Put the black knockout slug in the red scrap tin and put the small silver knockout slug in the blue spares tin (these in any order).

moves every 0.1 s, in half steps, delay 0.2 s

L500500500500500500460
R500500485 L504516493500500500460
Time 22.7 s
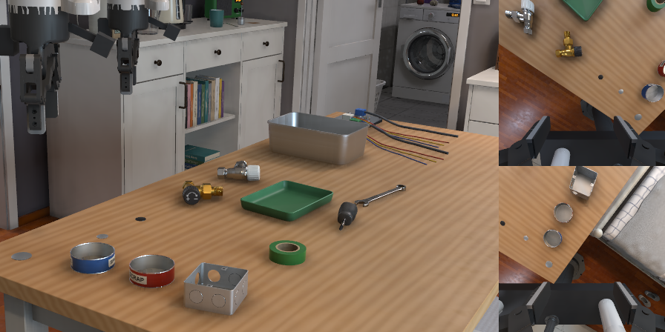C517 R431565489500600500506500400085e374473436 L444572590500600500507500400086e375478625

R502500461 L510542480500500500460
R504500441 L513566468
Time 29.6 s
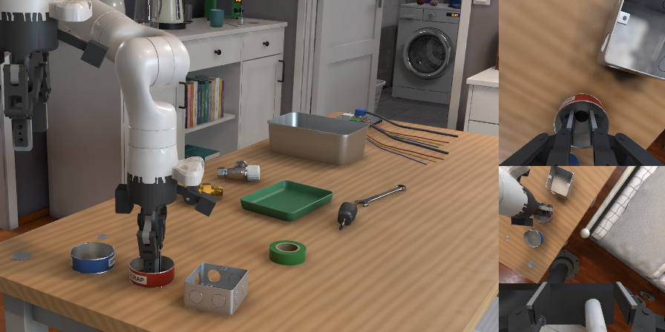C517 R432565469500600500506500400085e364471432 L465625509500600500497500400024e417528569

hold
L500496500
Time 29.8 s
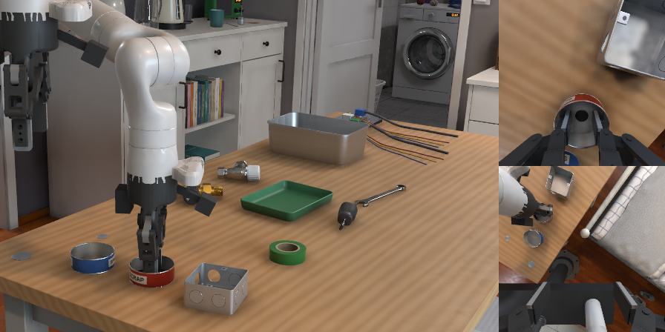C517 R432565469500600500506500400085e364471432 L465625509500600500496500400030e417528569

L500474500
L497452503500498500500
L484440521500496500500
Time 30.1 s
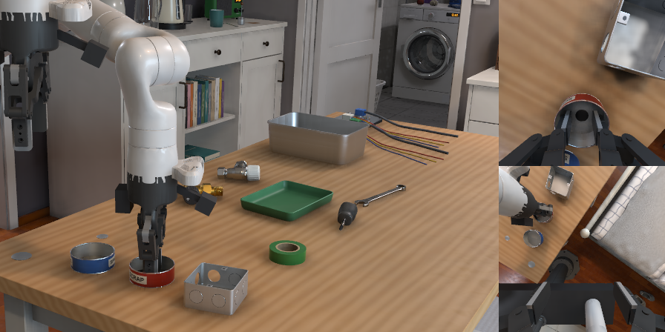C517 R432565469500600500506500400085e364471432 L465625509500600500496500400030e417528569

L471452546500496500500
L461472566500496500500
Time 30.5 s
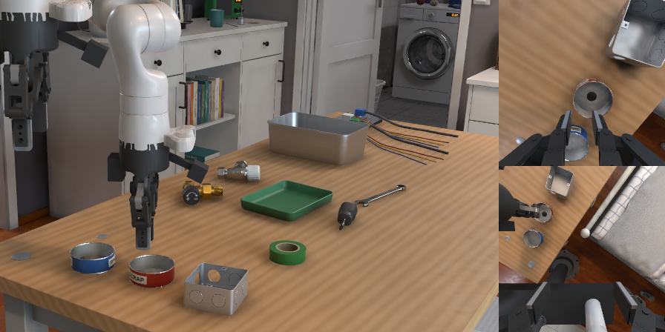C517 R432565469500600500506500400085e364471432 L460614515501600500499500400030e414519574

L449498579499496502500
L449498581499496502500
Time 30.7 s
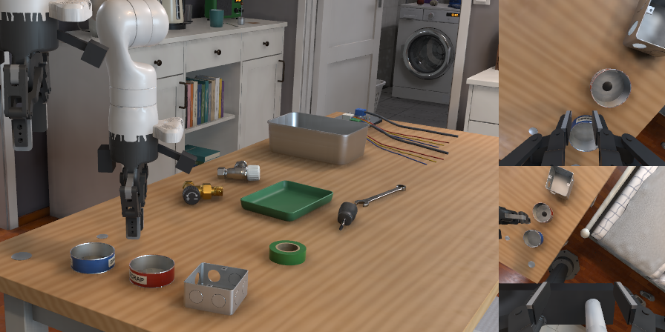C517 R432565469500600500506500400085e364471432 L455614523500600500500500400030e411511582

L445502578499496502500
L453508574500496500500
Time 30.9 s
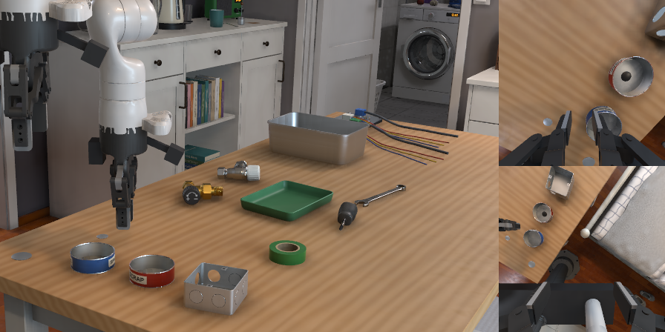C517 R432565469500600500506500400085e364471432 L449613532500600500502500400030e408504590

L457518565
L471532544501496502500
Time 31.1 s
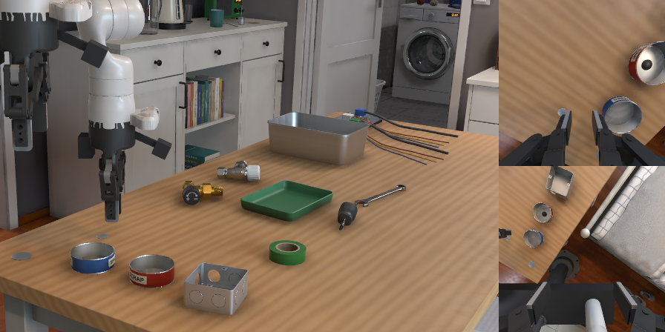C517 R432565469500600500506500400085e364471432 L443614541500600500504500400030e404498596

L488540522
L496532505500498500500
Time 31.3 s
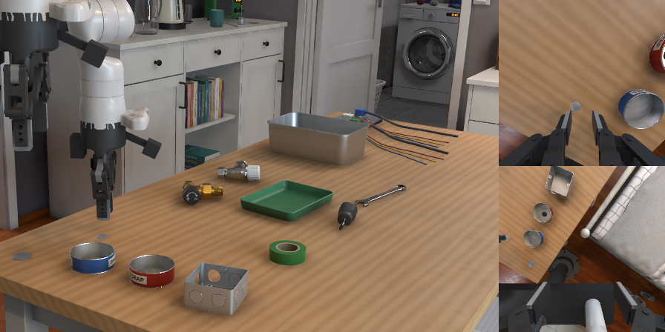C517 R432565469500600500506500400085e364471432 L439616548500600500505500400030e401494601

L499512502500498500500
hold
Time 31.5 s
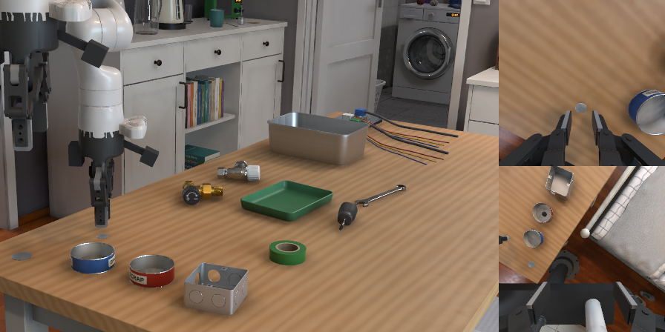C517 R432565469500600500506500400085e364471432 L438621549500600500506500400030e402495602

L500500500
hold
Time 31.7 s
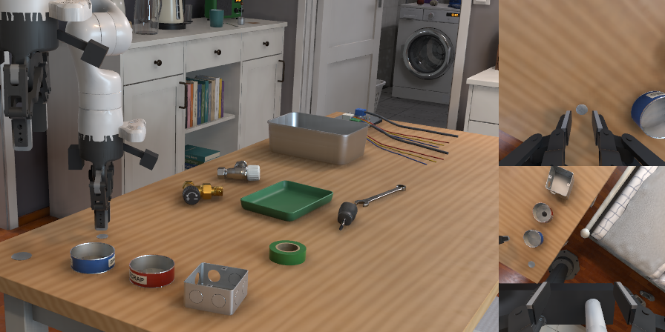C517 R432565469500600500506500400085e364471432 L438621549500600500507500400030e402495602

L500512500500488500500
L500526500500472500500
L498528499500474500500
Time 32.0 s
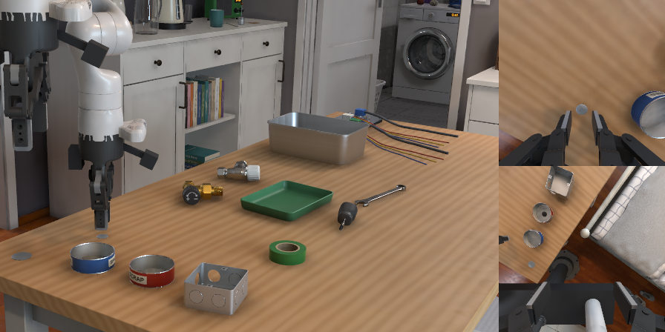C517 R432565469500600500506500400085e364471432 L438621549500600500507500400030e402495602

L500518500500486500500
L502508499500494500500
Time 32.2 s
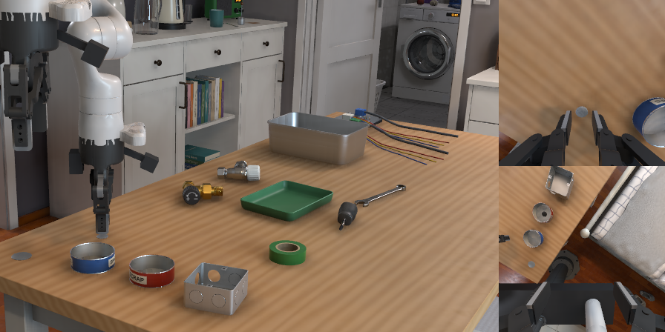C517 R432565469500600500506500400085e364471432 L438624549500600500517500401030e403496600

L500504500
hold
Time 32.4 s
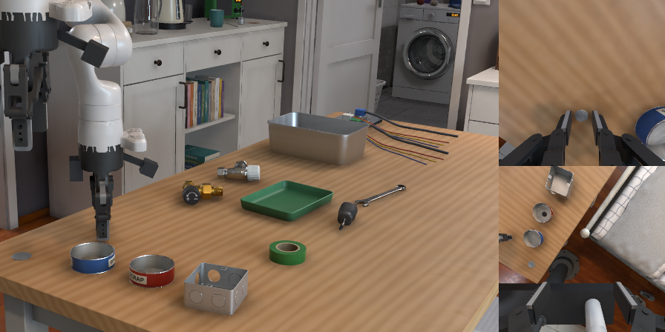C517 R432565469500600500506500400085e364471432 L438626549500600500523500403030e403497599

hold
L500502500500500500490
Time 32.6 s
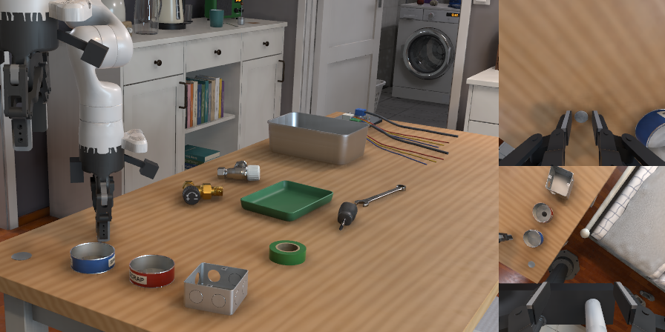C517 R432565469500600500506500400085e364471432 L438627549500600500524500403030e403497599

L500502500500500500490
L500502500500500500490
hold
L499504502500500500491
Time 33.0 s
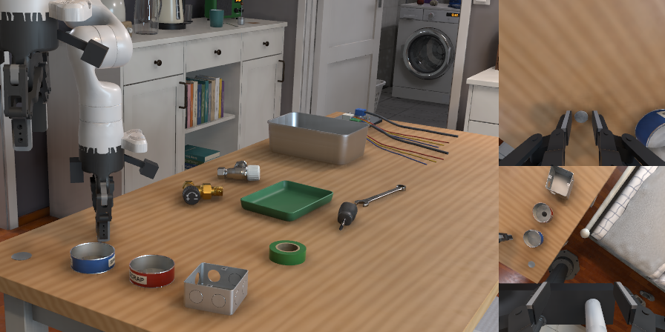C517 R432565469500600500506500400085e364471432 L438627549500600500524500403030e403497599

hold
hold
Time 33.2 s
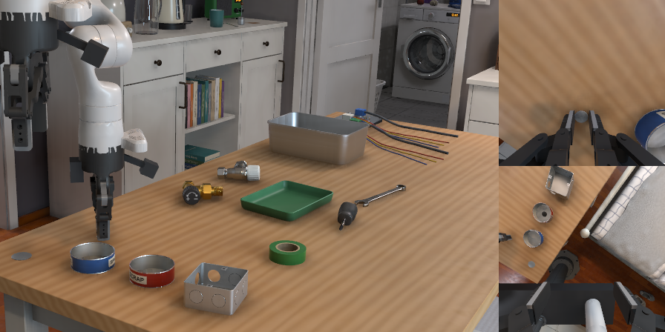C517 R432565469500600500506500400085e364471432 L438626549500600500524500403020e403497599

L499504502500500500494
hold
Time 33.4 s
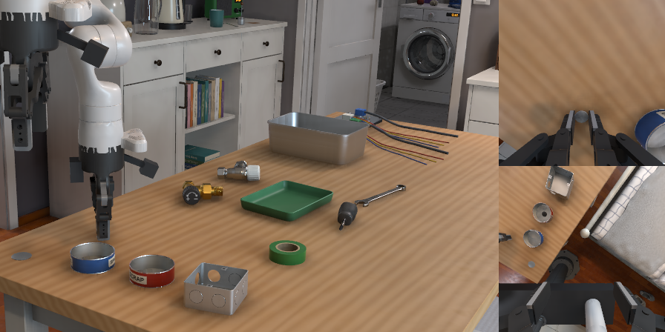C517 R432565469500600500506500400085e364471432 L438626549500600500524500403020e403497599

hold
hold
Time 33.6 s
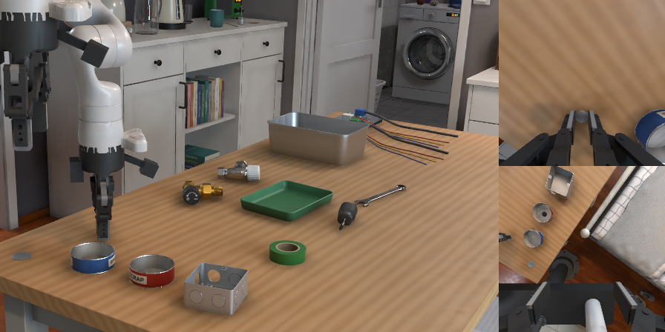C517 R432565469500600500506500400085e364471432 L438626549500600500524500403018e403497599

L500504500500502500507
hold
hold
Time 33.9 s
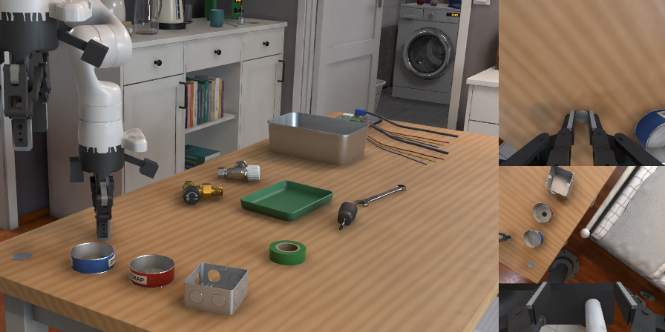C517 R432565469500600500506500400085e364471432 L438626549500600500524500403018e403497599

hold
hold
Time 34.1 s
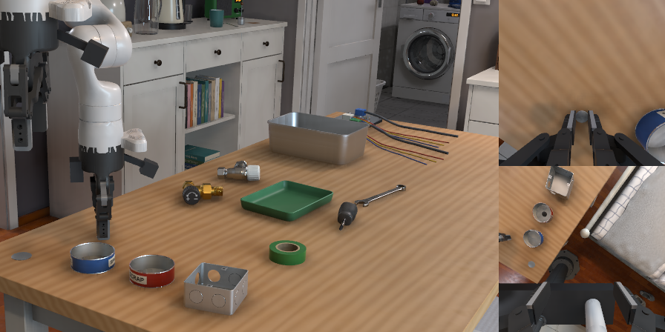C517 R432565469500600500506500400085e364471432 L438626549500600500524500403018e403497599

hold
L498498499
L500490500
L500470500
L501450496
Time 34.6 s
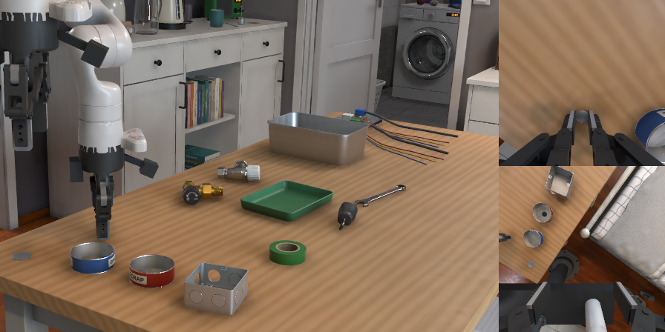C517 R432565469500600500506500400085e364471432 L438626549500600500524500403018e403497599

L502442476
L504444449
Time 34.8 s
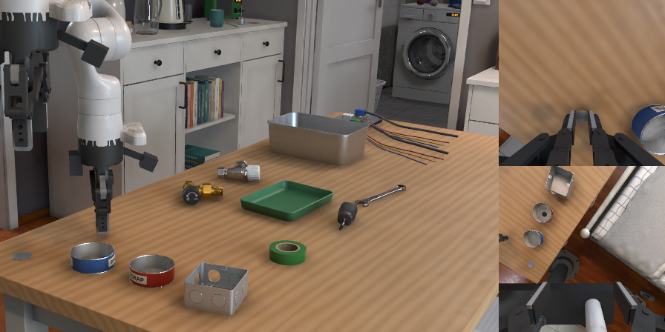C517 R432565469500600500506500400085e364471432 L438622549500600500523500403018e402495600

L503466422
L504490408
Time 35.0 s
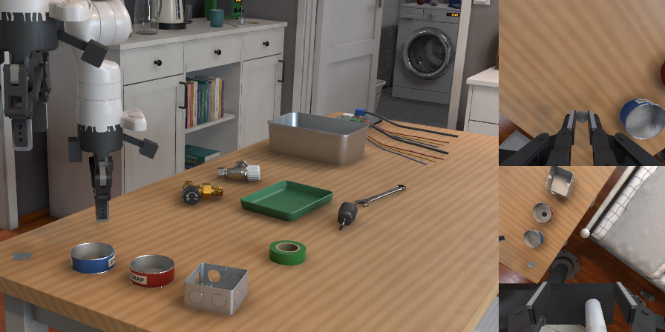C517 R432565469500600500506500400085e364471432 L439615546500600499524499403018e399493600

L502506407
L505508414
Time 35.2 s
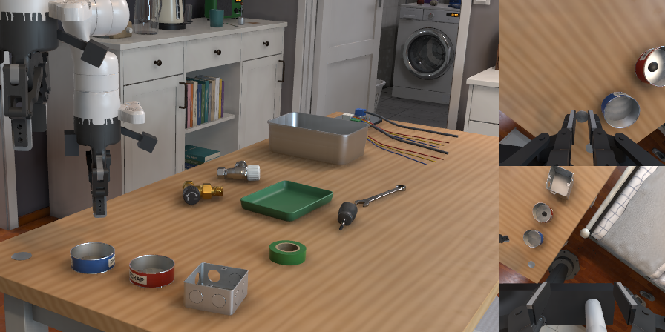C517 R432565469500600500506500400085e364471432 L439612536500600500523500403018e399494596

L503522437
L502532463
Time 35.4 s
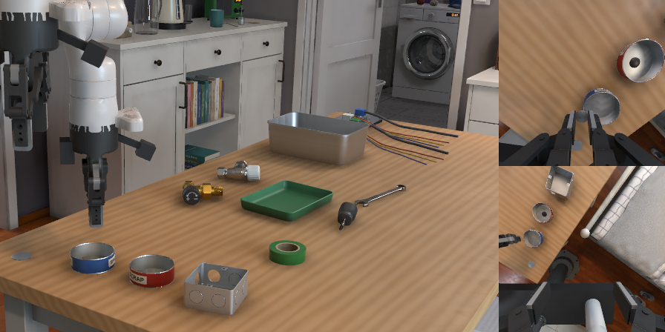C517 R432565469500600500506500400085e364471432 L439613526500600500524500403018e402498588

L500522484
hold
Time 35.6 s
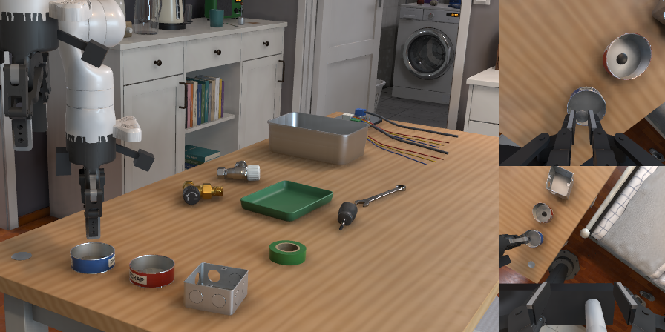C517 R432565469500600500506500400085e364471432 L440616520500600501523501403018e403502582

hold
L500500500
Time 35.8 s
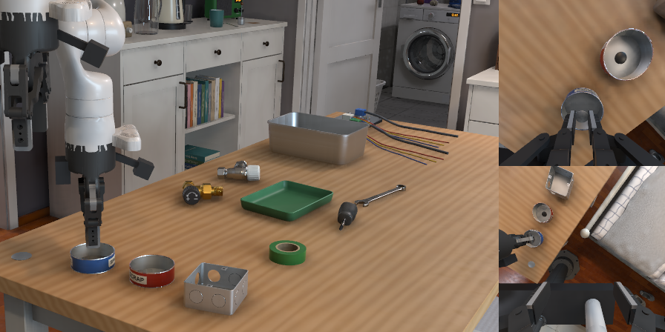C517 R432565469500600500506500400085e364471432 L440617519500600500524500403018e404504580

L502504501
L500524500
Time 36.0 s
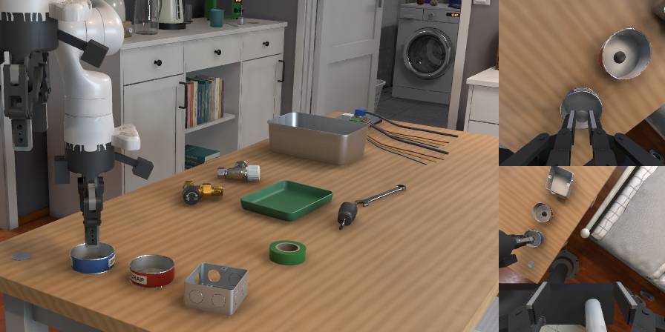C517 R432565469500600500506500400085e364471432 L440617519500600500523500403018e404503581

L500544500
L498542501
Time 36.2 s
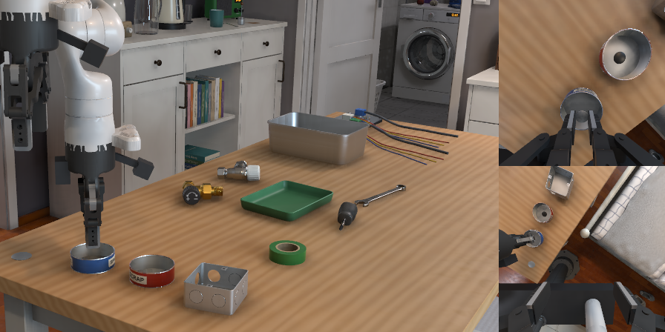C517 R432565469500600500506500400085e364471432 L440618519500600500523500403018e404503581

L500522500
L500508500
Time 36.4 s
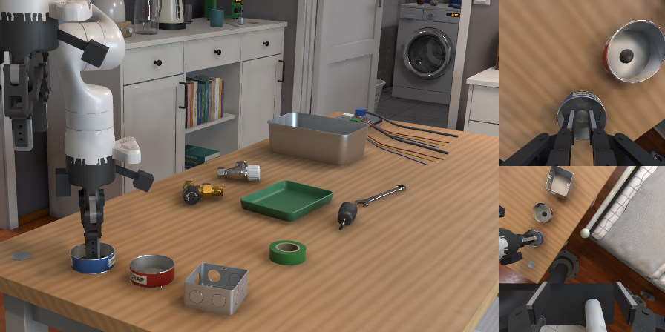C517 R432565469500600500506500400085e364471432 L440624519500600500523500403018e406506580

hold
hold
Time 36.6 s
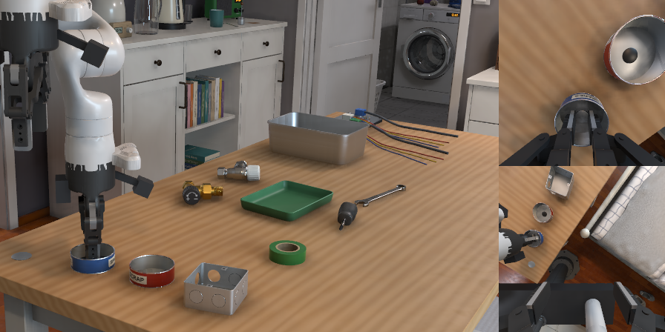C517 R432565469500600500506500400085e364471432 L440625519500600500523500403018e406506579

hold
L500500500500500500512
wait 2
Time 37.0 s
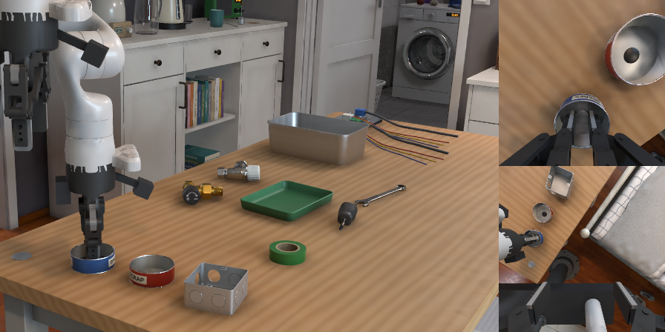C517 R432565469500600500506500400085e364471432 L440626519500600500523500403018e407507579

hold
hold
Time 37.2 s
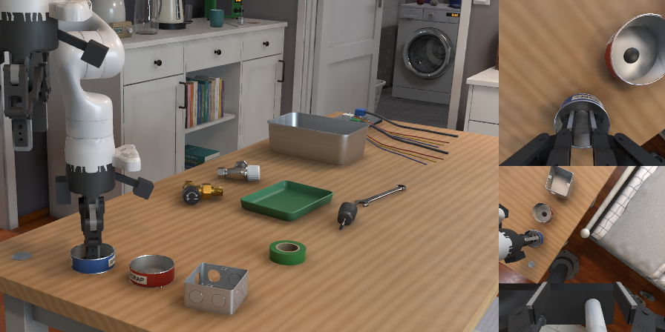C517 R432565469500600500506500400085e364471432 L440626519500600500523500403021e407507579

hold
L500484500
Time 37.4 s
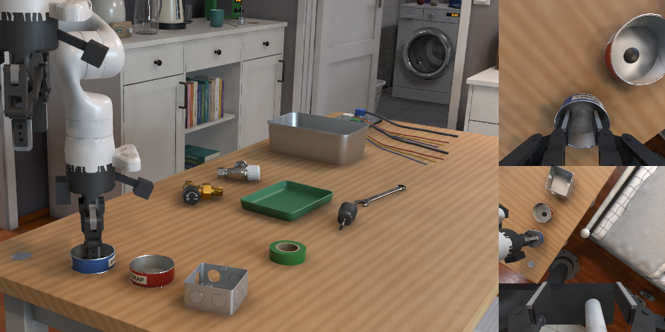C517 R432565469500600500506500400085e364471432 L440626519500600500523500403030e407507579

L500458500e482480504
L502426499
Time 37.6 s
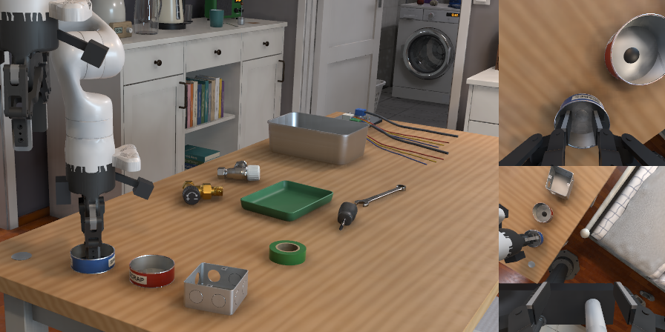C517 R432565469500600500506500400085e364471432 L440625519500600500523500403030e407507579

L499408498
L502402501
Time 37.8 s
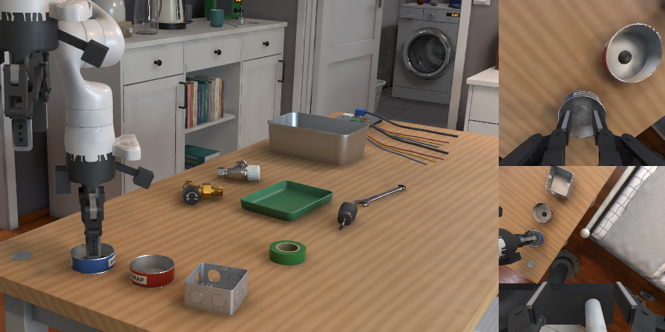C517 R432565469500600500506500400085e364471432 L440619519500600500524500403030e405504580

L500406500
L499432502
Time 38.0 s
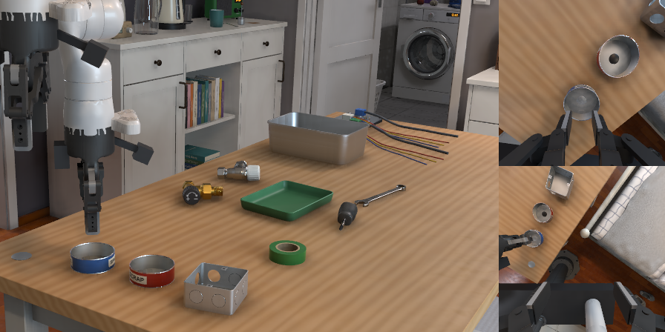C517 R432565469500600500506500400085e364471432 L440608519500600500523499403030e402501581

L500470500
hold
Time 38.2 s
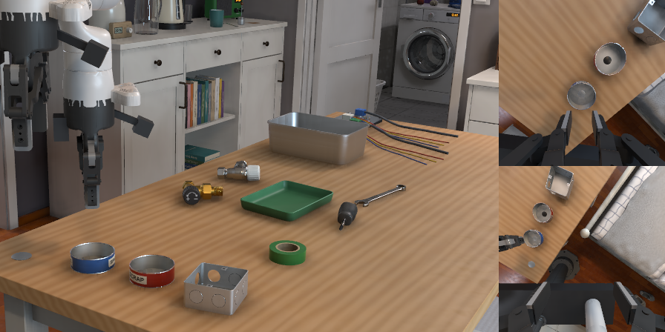C517 R432565469500600500506500400085e364471432 L440598519501600499523499403030e399497583

hold
hold
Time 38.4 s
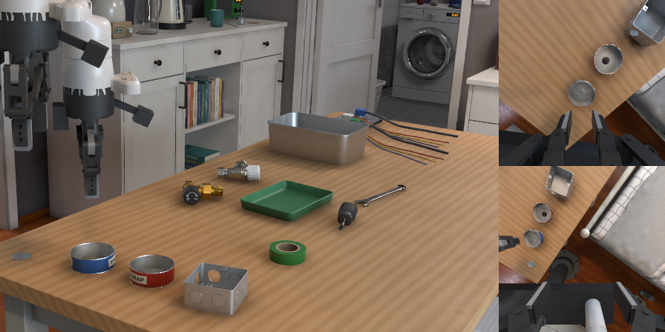C517 R432565469500600500506500400085e364471432 L440597519500600500523500403030e398496583

hold
hold
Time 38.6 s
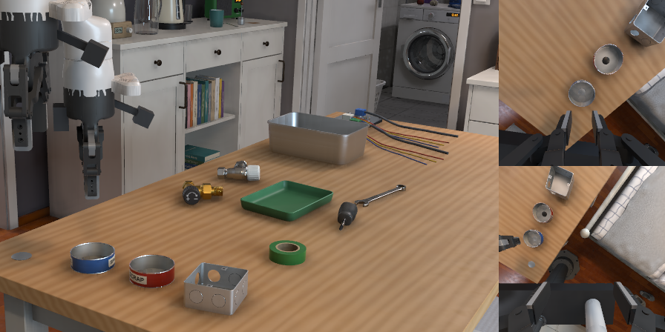C517 R432565469500600500506500400085e364471432 L440597519500600500523500403030e398497583

L500500500
hold
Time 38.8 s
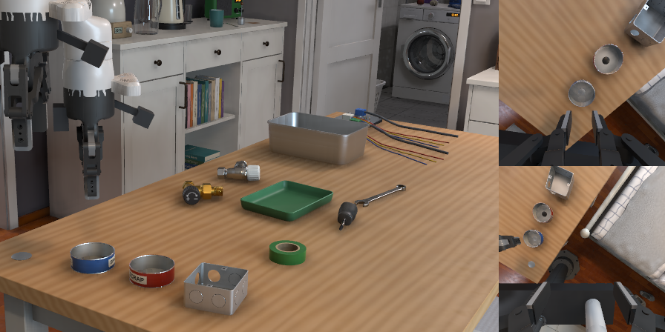C517 R432565469500600500506500400085e364471432 L440597519500600500523500403030e398497583

hold
hold
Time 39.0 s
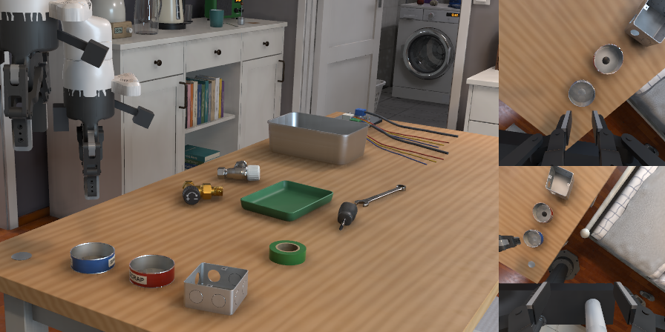C517 R432565469500600500506500400085e364471432 L440597519500600500523500403030e398497583

hold
hold
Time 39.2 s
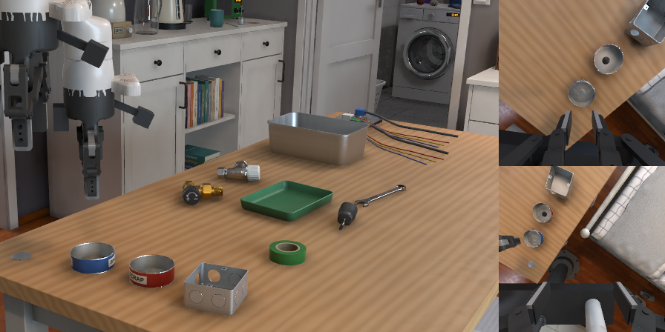C517 R432565469500600500506500400085e364471432 L440597519500600500523500403030e398497583

done
